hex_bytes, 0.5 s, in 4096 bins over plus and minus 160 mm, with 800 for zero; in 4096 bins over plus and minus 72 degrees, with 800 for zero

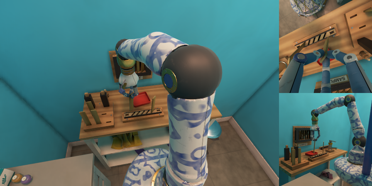R -46 503 443, 3 100 -3, -72 4 70, 4, tips 0 -12 147, 7 6 144, -7 6 144. Base. Camera 708, 0 74 67, 100 0 0

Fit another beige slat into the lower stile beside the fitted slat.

50B54087F8097FA704FFF800800800800800800800800800800800800
